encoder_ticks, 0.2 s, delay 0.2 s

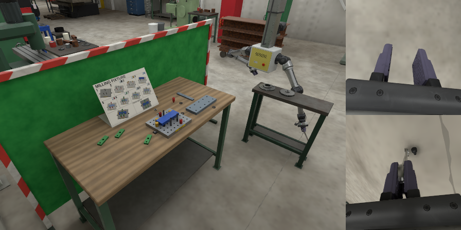R joints -18 47 -41 35 19 -26 39, -31 -723 181, -22 -55 -80, 6 81 -58, 7. L joints 23 70 -66 121 101 -35 109, 300 223 488, 0 -76 -65, -100 0 0, 36. Torso joints 22. Base. Camera -2423 -1284 1739, 50 65 -57, 79 -62 -1
1839,2582,1580,2452,2268,1749,2486,7,2307,2849,1297,3424,3203,1648,3291,36,22,0,0,2048

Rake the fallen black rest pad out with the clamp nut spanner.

1851,2572,1578,2426,2269,1759,2477,0,2307,2849,1297,3424,3203,1648,3291,36,22,0,0,2048
